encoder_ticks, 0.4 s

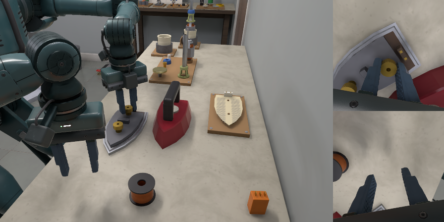R joints 66 54 -59 108 -100 105 116, 441 -267 75, 0 0 -100, -93 -37 0, 42. L joints 86 15 -90 93 -95 89 -149, 441 5 45, 1 1 -100, 73 68 1, 23. Torso joints 265. Base. Camera 663 -575 401, -16 84 -51, 98 19 0
2797,2666,1382,3272,910,3238,3373,42,3028,2224,1023,3105,972,3063,347,23,265,0,0,2048

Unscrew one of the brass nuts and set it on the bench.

2797,2666,1382,3272,910,3238,3374,42,3017,2223,1037,3105,961,3077,915,0,265,0,0,2048
